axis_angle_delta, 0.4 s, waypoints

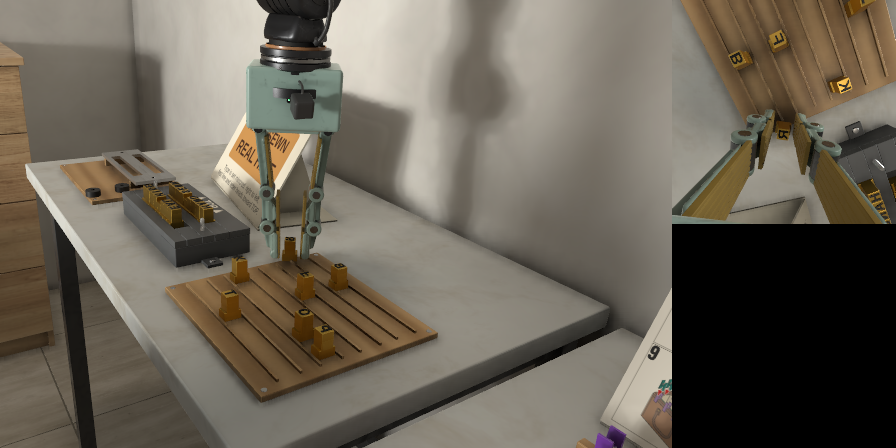R 860 159 36, 0 0 -100, -85 53 0, 28. Camera 450 -512 369, 55 75 -36, 82 -57 6

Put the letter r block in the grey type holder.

position: 0.0 0.0 0.1; gripper: 0.0
